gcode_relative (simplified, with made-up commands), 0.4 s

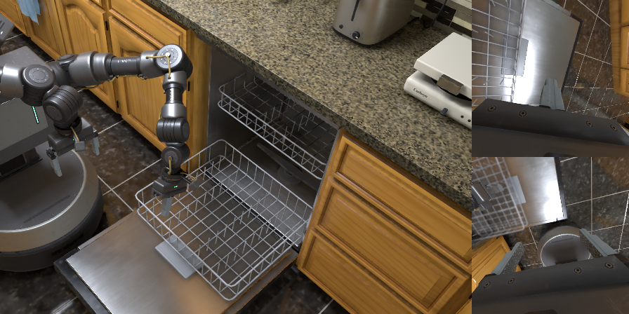R 455 41 557, 0 0 -100, 0 -100 0, 110. L 607 221 300, 20 -40 -89, 0 -91 41, 0. Camera 1345 -335 1570, -44 52 -73, 71 70 8

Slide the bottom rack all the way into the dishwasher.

T1 G91 G1 X0.6 Y0.0 Z-35.6
T2 G91 G1 X0.0 Y0.2 Z-35.3
